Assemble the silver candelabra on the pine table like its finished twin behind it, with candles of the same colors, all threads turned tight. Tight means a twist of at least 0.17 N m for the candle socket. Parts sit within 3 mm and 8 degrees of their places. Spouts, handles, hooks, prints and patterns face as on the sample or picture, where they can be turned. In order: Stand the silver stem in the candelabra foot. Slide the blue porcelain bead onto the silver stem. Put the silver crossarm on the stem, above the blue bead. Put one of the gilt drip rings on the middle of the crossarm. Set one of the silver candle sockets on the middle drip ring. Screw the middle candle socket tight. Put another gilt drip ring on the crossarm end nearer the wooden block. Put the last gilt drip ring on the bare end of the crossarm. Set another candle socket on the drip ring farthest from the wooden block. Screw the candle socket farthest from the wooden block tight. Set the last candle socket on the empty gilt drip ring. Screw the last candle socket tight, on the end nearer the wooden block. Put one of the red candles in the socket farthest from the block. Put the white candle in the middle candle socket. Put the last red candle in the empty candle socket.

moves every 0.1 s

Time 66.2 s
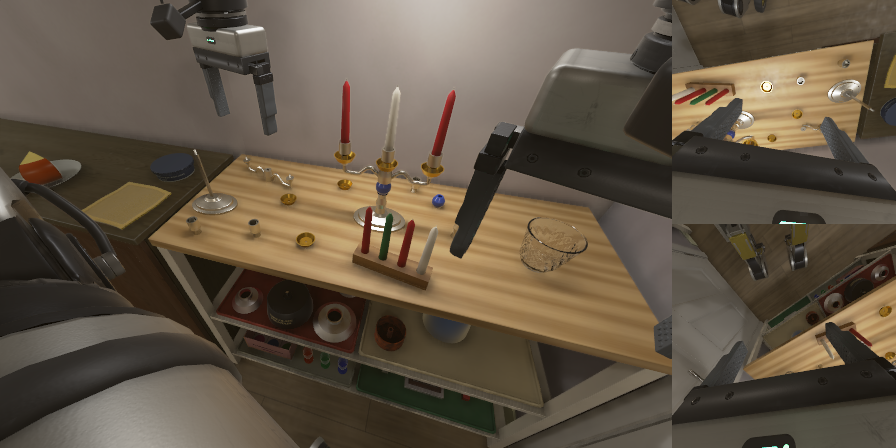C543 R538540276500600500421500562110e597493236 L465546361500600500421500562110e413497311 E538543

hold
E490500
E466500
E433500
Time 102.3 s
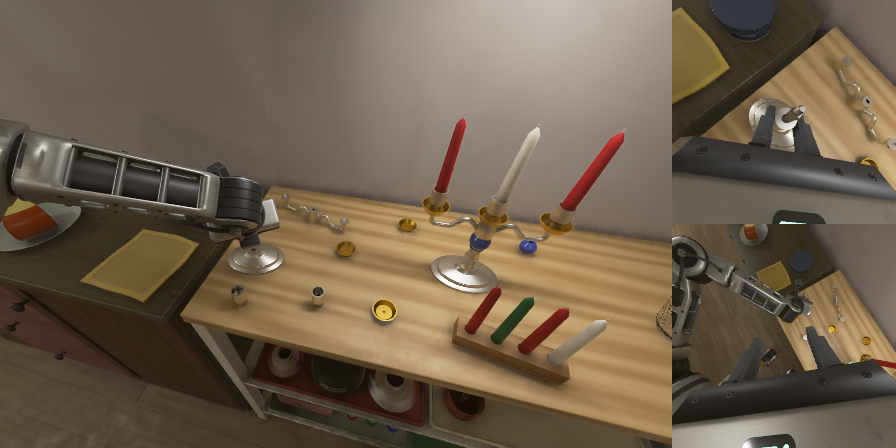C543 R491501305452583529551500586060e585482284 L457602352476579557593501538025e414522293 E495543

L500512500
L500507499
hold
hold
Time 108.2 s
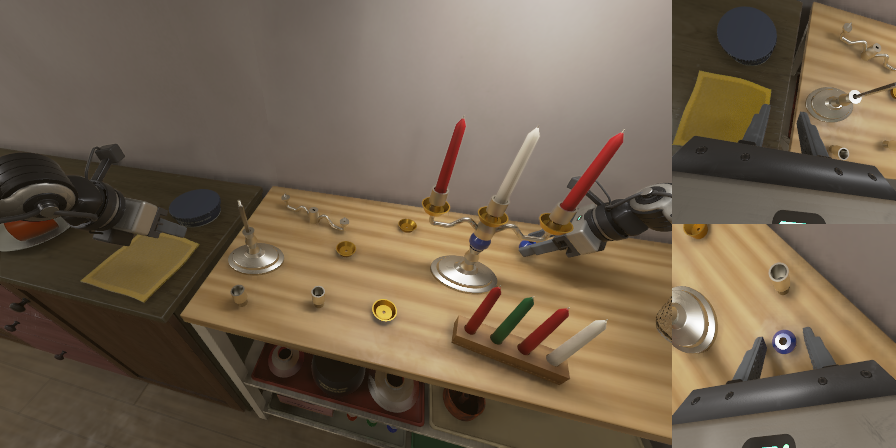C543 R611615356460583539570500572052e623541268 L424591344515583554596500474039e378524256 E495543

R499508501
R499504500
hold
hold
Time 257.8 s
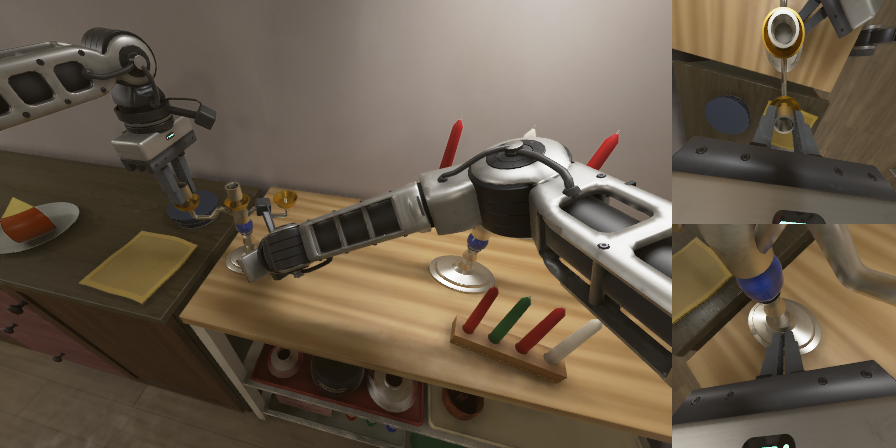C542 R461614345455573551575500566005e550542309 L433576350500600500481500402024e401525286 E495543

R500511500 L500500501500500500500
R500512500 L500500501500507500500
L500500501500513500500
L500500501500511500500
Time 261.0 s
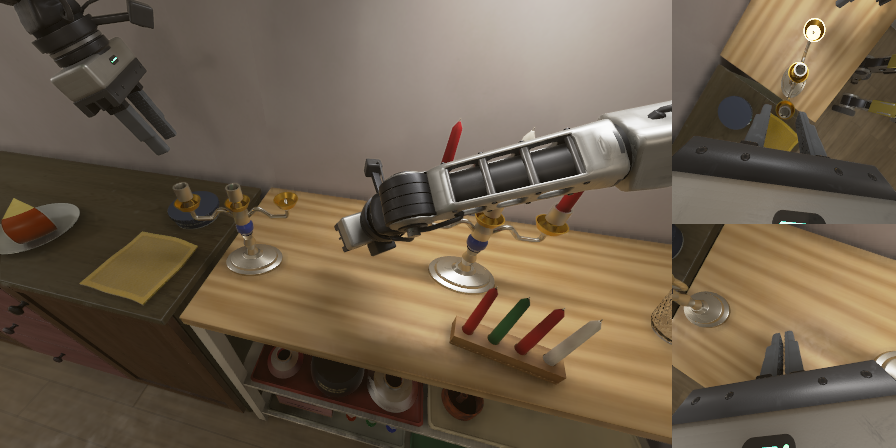C543 R511597343476583551591500542005e589523302 L436550351529595514516509402036e394519279 E495543

R501500500 L501486502501483491500
L501486502501484491500
L502486502501484491500
L501486502501483491500
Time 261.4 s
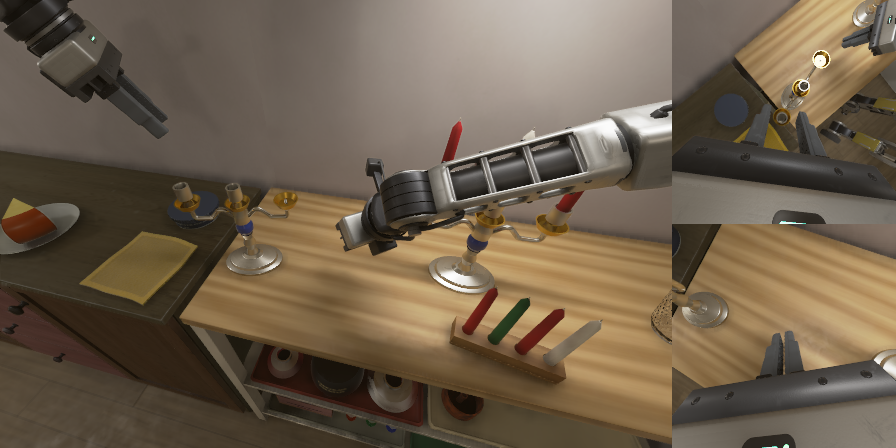C543 R512597343477583551591500541005e589523302 L436543352539589525545506411036e391519275 E495543

L501486502501484491500
L500488501501487493500
L500492501501490495500
L500495501501494496500
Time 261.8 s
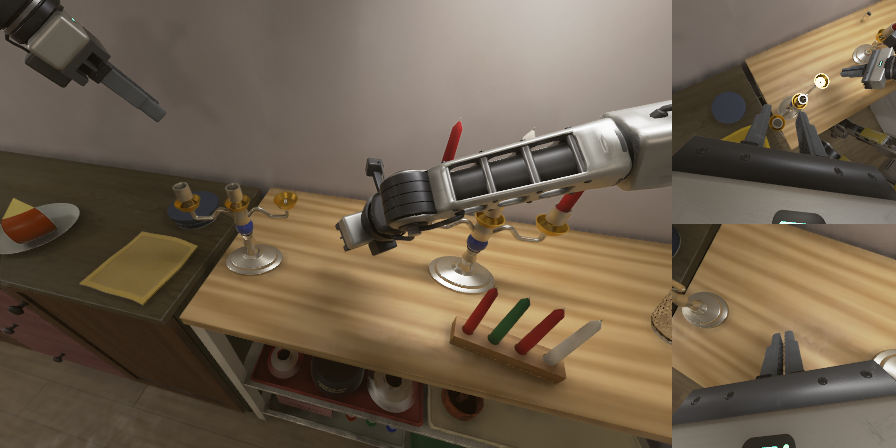C543 R512597343477583551591500541005e589523302 L436538352542584535562501422036e388519271 E495543

L500497501500497498500
hold
L500500500500499500500
hold
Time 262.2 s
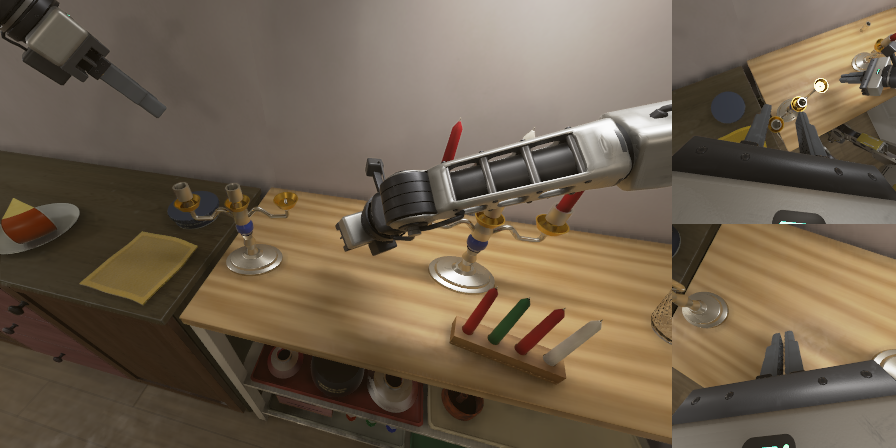C543 R512597343477583551591500541005e589523302 L437537353542583536565500424036e388519271 E495543

hold
B500500501
B500500511
B500500528
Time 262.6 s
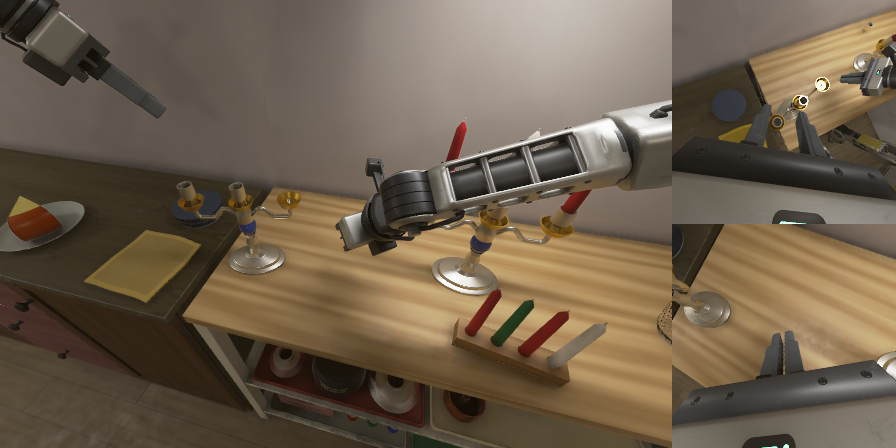C543 R511597343477583551591500541005e589523302 L436537352542583536565500424036e387519271 E495543

R499500500 B500500542
R498500500 L498500499 B500500545
B500500536
L501500500 B500500518
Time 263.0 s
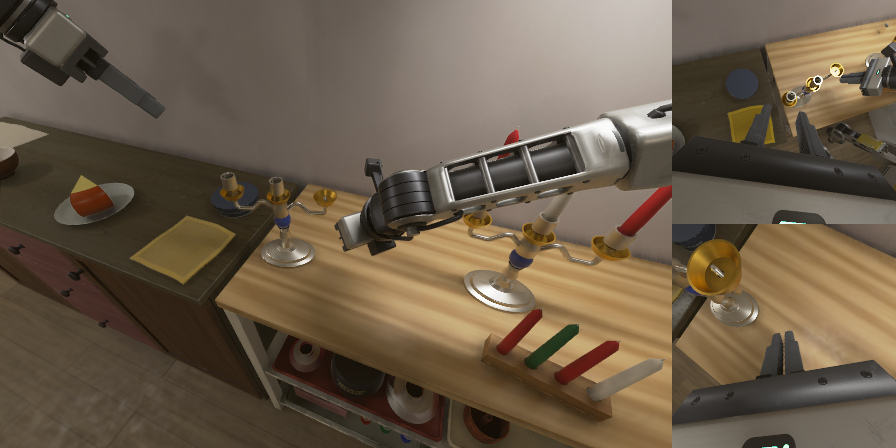C543 R511597343477583551591500541005e589523302 L436537352542583537565500424036e388519271 E495543

R502500500 L503500501
hold
hold
hold
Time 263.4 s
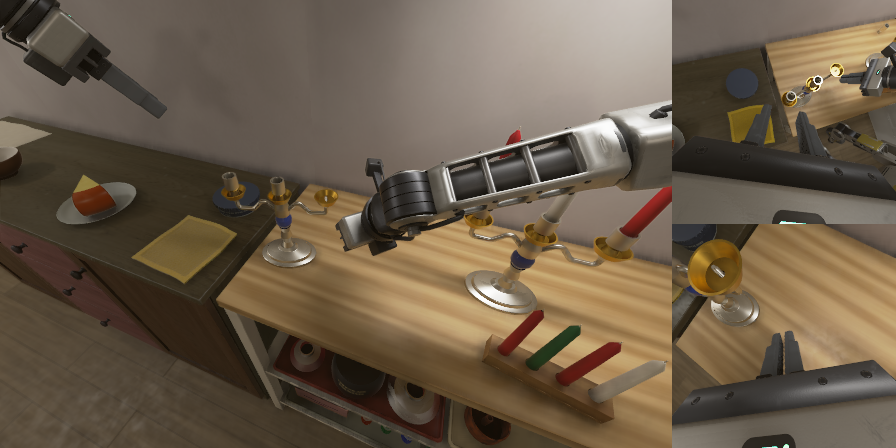C543 R512597343477583551591500541005e589523302 L437537353542583536565500424036e388519271 E495543

L491496497500496500500
R501498501500500500540 L482492495500491500500
R504489505 L472488492500486500500
R507477510500499500500 L466485490500483500500
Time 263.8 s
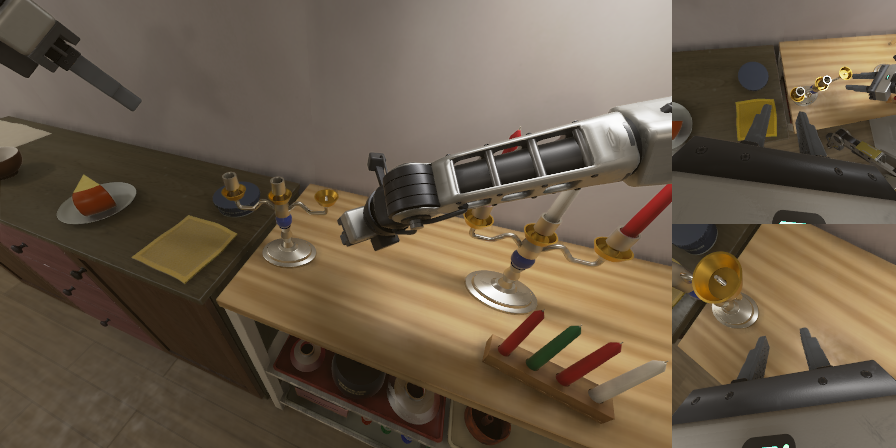C543 R513594345477583550591500542045e590522302 L427533350536583543576500435036e385519267 E495543

R511465515 L463484489500482500500
R515457519499498500500 L462484489500482500500
R519455521499498499500e512477487 L463484489500482500500
R522455521499498499500e513480486 L464484489500483500500
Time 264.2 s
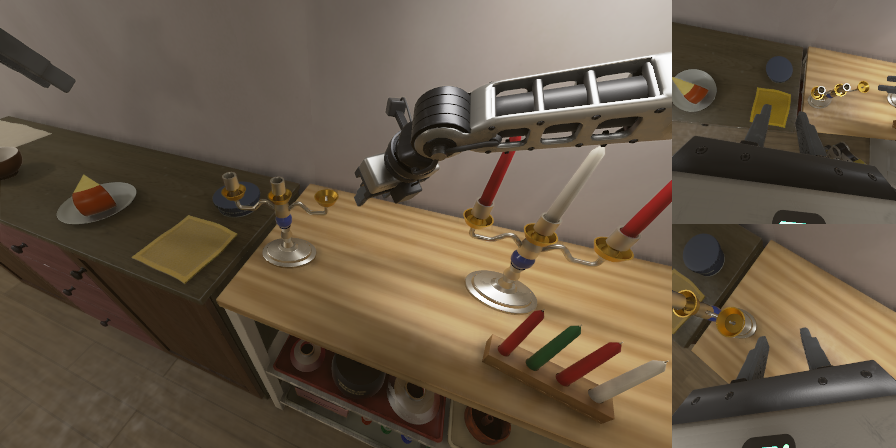C543 R520575353476584549590500544045e596514297 L411526345523583551591500459036e380517258 E495543

R525457520500498500500e515486485 L470487491500486500500
R528459520500498500500 L477491494500489500500
R532462519500497500500 L486494496500493500500
R536465517500497500500 L492497498499496500500
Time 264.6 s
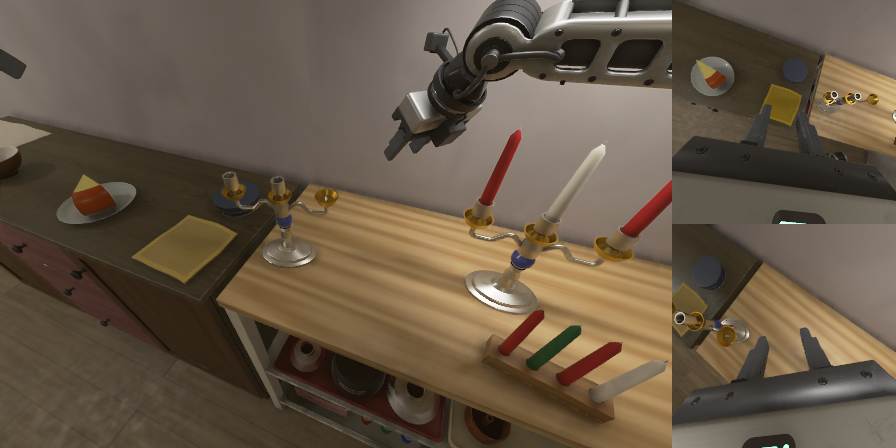C543 R533557361474584548588500547045e602509290 L402522342516583554596499472036e379517254 E495543

R541469515500497500500 L497498499
R544473514500497500500
R547478511501497500500
R549483508501497500500
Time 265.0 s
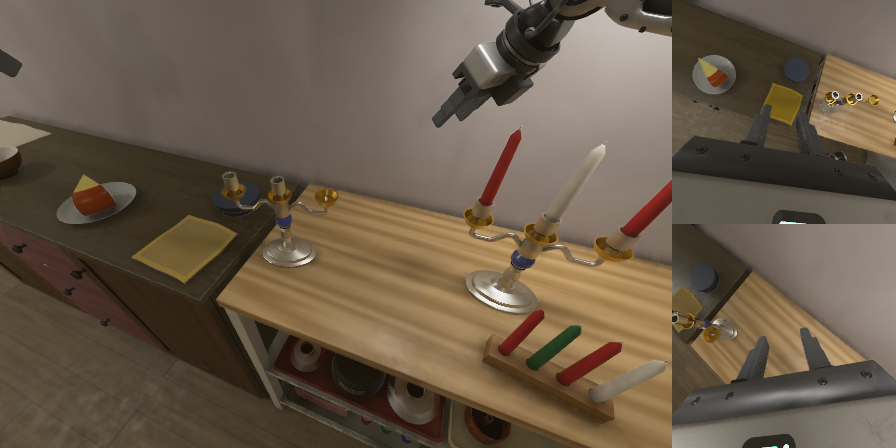C543 R550547366472584547586500551045e610510284 L402522342515583554596500473036e379516254 E495543

R552488506501497500500e515504485
R553493504501497500500
R553497501501497500500
R553502498501497500500
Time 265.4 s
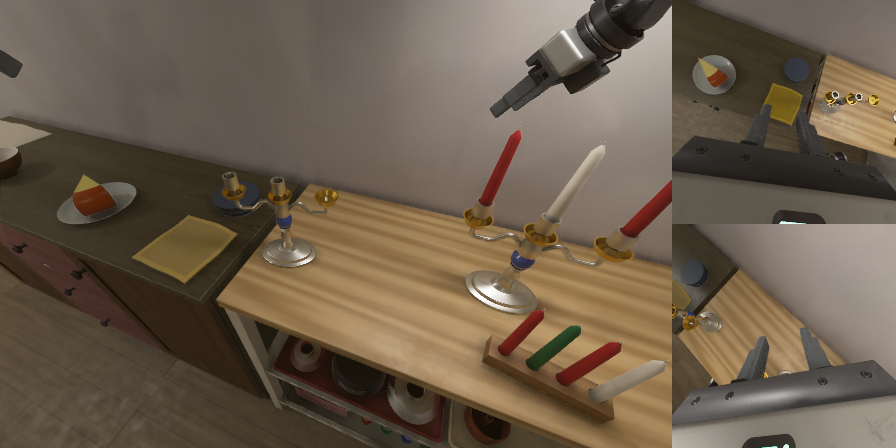C543 R577544368469583547583500555045e617514277 L402522342515583554596500473036e379516254 E495543

R553506496501497500500
R552510495501497500500
R550515493501497501500
R548520491501497501500
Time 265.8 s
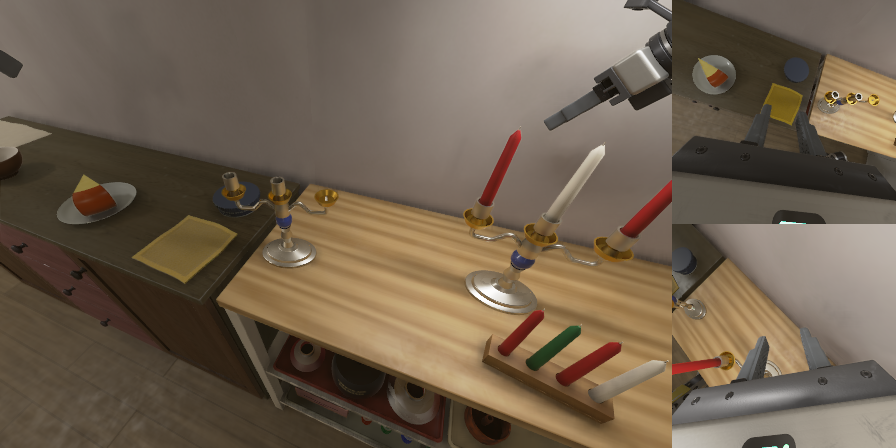C543 R596548365466582547581500559045e622520270 L402522342515583554596500473036e379516254 E495543

R545527490501497500500
R540533489501498500500
R533540489500498500500
R526545490
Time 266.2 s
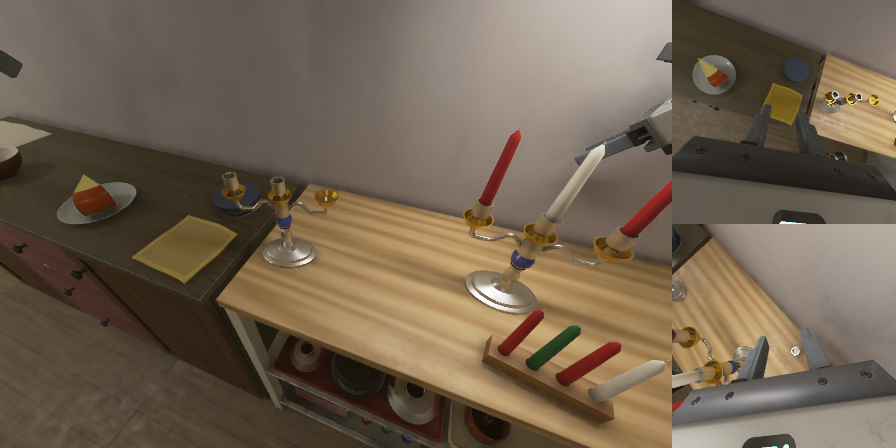C543 R616565360464581546578500562045e626526264 L402522342515583554596500473036e379516254 E495543

R517550491500499499500
R510552493e501507495
R504553494499500499500
R499551496
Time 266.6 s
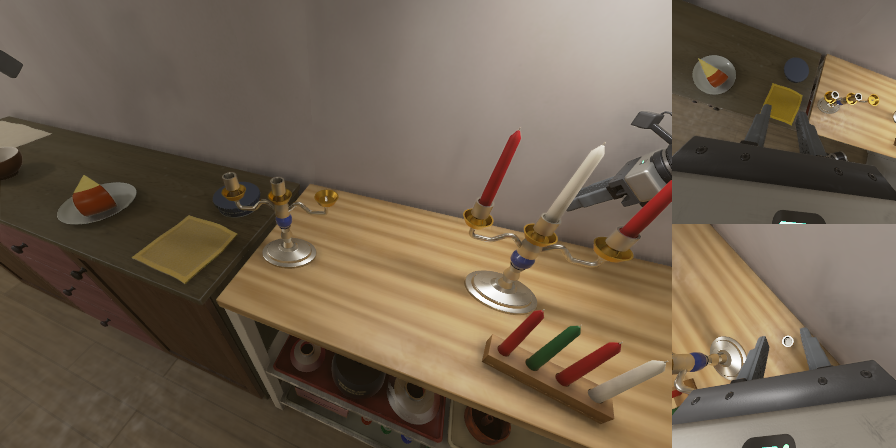C543 R620585357464582545578500562045e627530262 L402522342515583554596500473036e379516254 E495543

R497544497498500499500
R497533498
R498520498
R499511499
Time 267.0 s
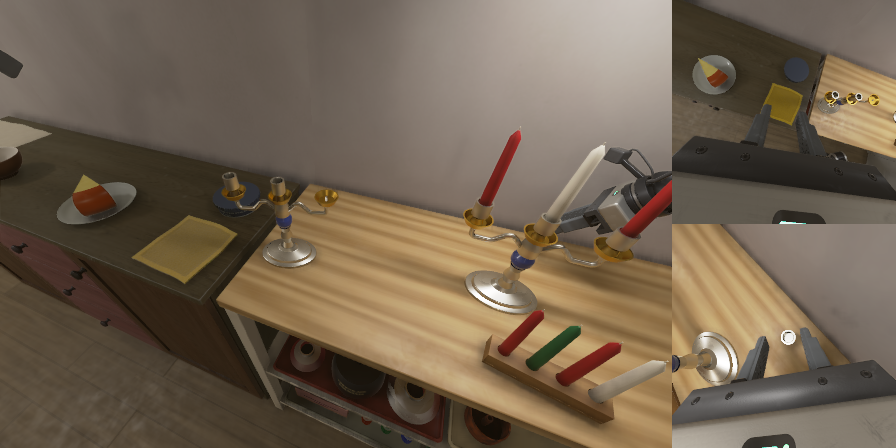C543 R618601356465583544578500562045e626533264 L402522342515583554596500473036e379516254 E495543

R499504500
hold
hold
hold
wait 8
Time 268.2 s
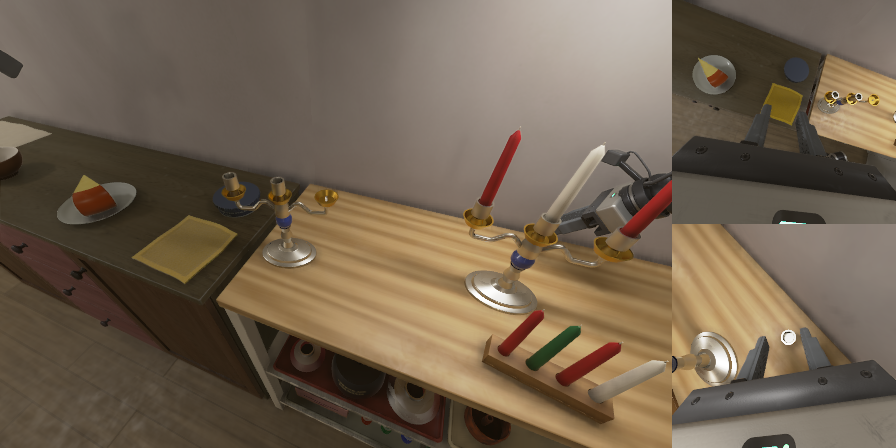C543 R618601356465583544578500562045e626534264 L402522342515583554596500473036e379516254 E495543

R500509502
R500518503
R499523504 L501500500
R499523504
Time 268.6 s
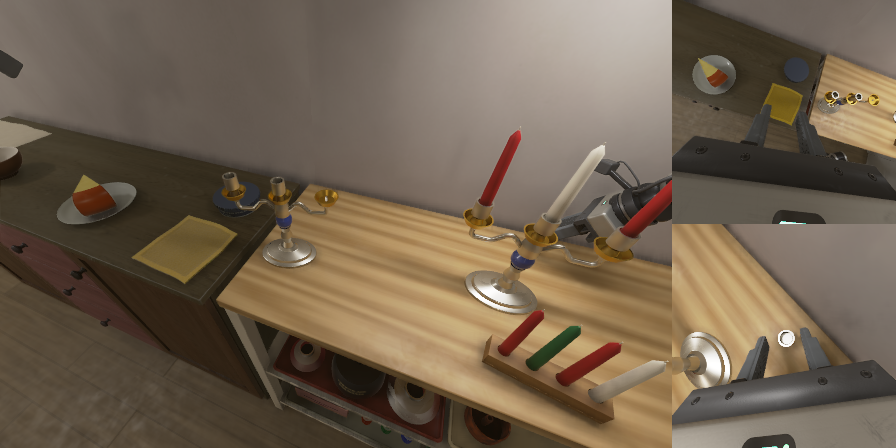C543 R618607357465583544578500563045e624536267 L402522342515583554596500473036e379516254 E495543

R498521504500501499500
R498517503
R499513502500500500500
R499509501
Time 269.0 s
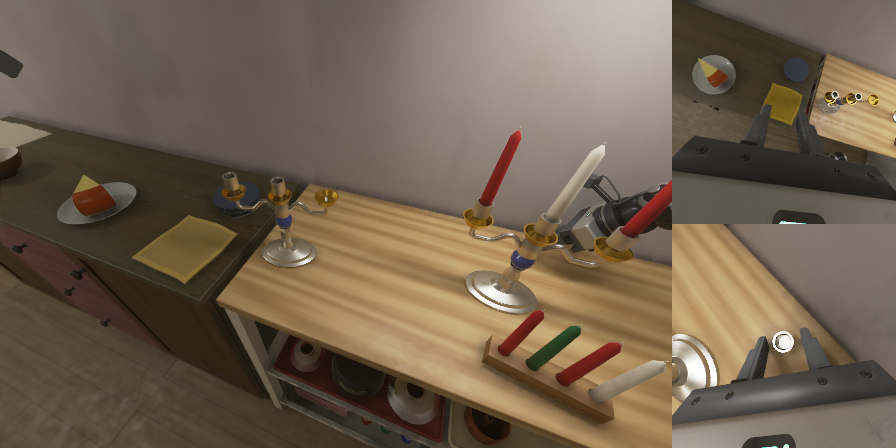C543 R617615359465583544578500562045e622539271 L402522342515583554596500473036e379516254 E495543

hold
hold
R500500500500500500460
R501500500500500500460
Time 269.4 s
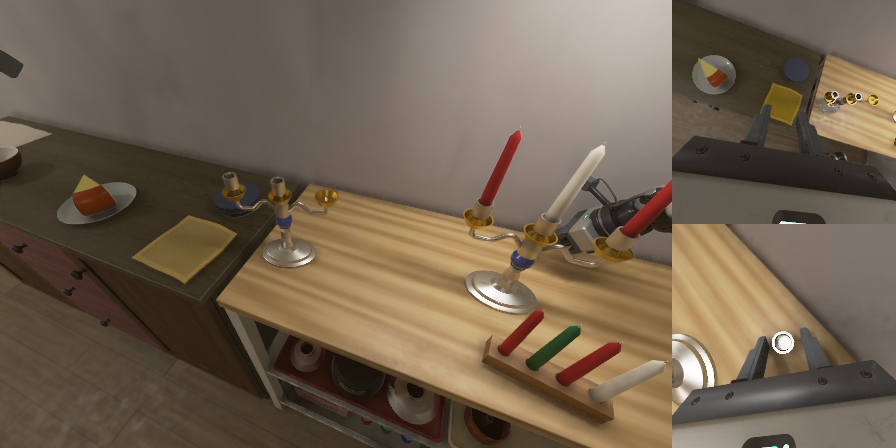C543 R617616359465583544578500562036e622540271 L402522342515583554596500473036e379516254 E495543

R500500500500500500465
hold
R500500500
hold
hold
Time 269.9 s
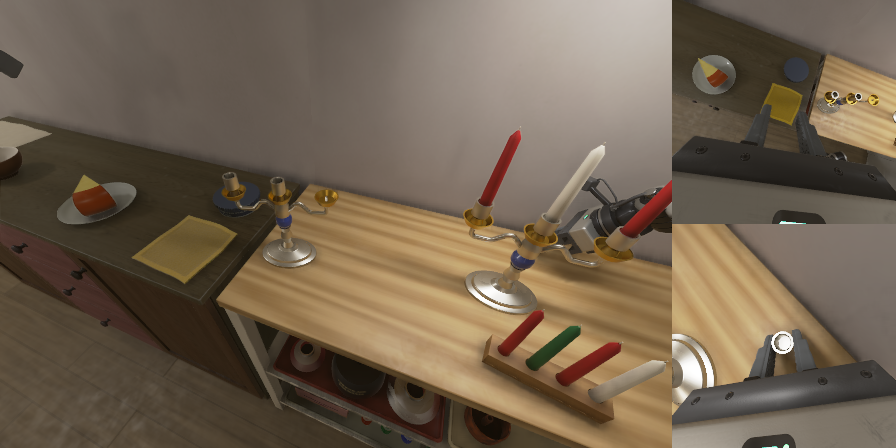C543 R617616359465583544578500562024e622540271 L402522342515583554596500473036e379516254 E495543

hold
R500491500
R500480500
R501467499
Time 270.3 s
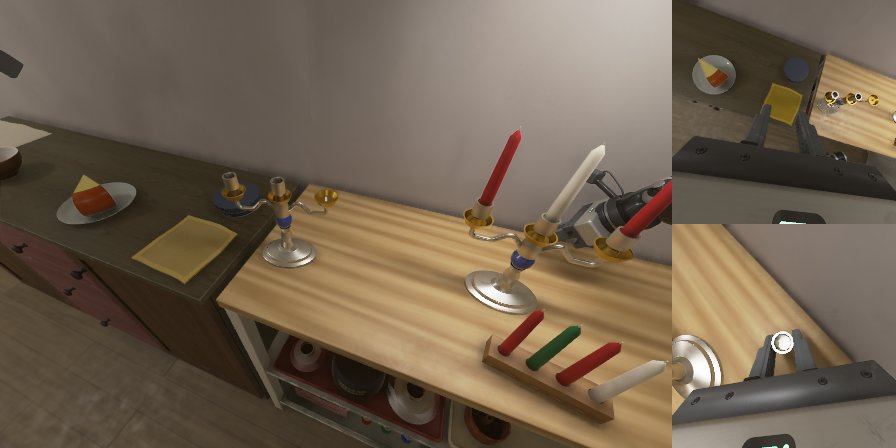C543 R617611359465583544578500562024e623538270 L402522342515583554596500473036e379516254 E495543

R501457499
R502449498
R502445498
R502445498e503485492
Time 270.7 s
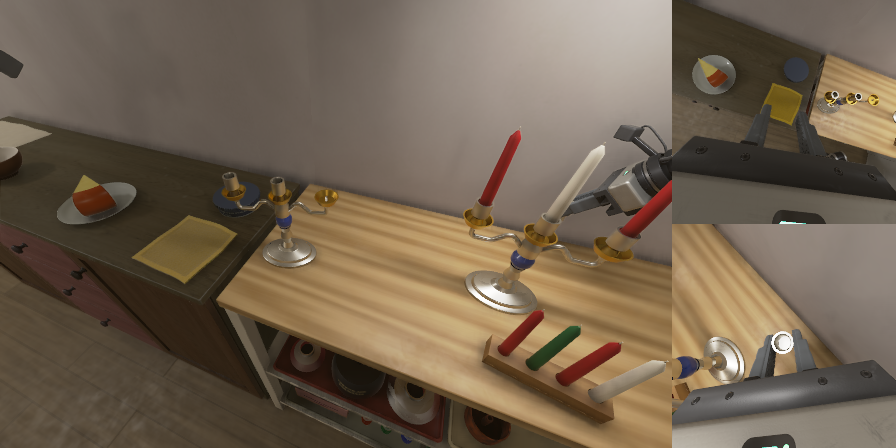C543 R618591358466583544578500562024e626532264 L402522342515583554596500473036e379516254 E495543

R501445497
R498445496
R495445496
R492446495
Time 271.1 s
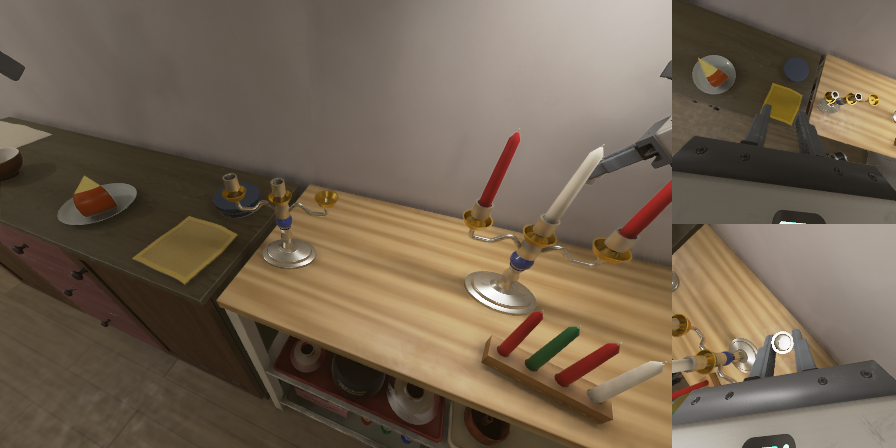C543 R617564356466583544579500562024e627527261 L402523342515583554596500473036e379517254 E495543

R489447494
R484448493
R479450493499501500500e497486501
R473453492499502500500e496483503
